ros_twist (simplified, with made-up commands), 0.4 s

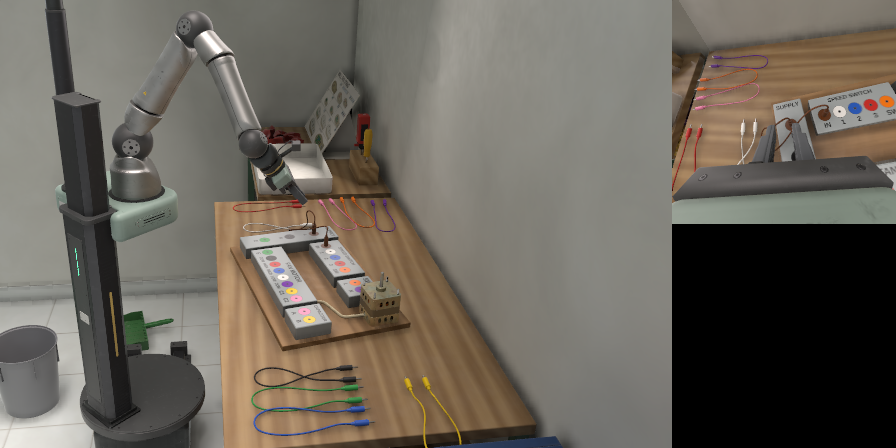R 266 -464 1028, 55 -31 -77, -58 -81 -9, 23. Base. Camera -1088 -1636 1805, 72 55 -43, 63 -78 5

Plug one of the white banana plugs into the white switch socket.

twist: {linear: {x: 0.049, y: 0.065, z: 0.017}, angular: {x: 0.96, y: -0.13, z: -0.95}}
gripper: {position: 0.026}
cmd_vel: {linear: {x: 0.000, y: 0.000}, angular: {z: 0.000}}
